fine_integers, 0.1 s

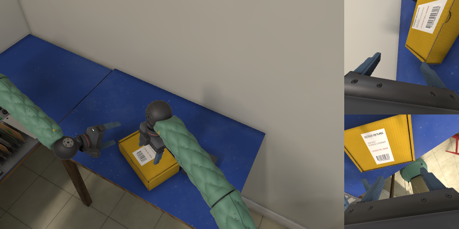R 692 -97 205, -20 7 -98, -31 -95 0, 88. L 700 89 156, 89 -29 -35, -33 11 -94, 99. Base. Camera 247 -460 1154, 53 33 -78, 57 -82 5
69216,-9722,20453,-30526,4843,3181,8806,70030,8929,15628,-12582,17300,-12073,9866,0,0,0

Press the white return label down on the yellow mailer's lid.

68597,-12028,22329,-30524,4843,3190,11000,72637,12106,18512,-12572,17285,-12092,11000,0,4,3
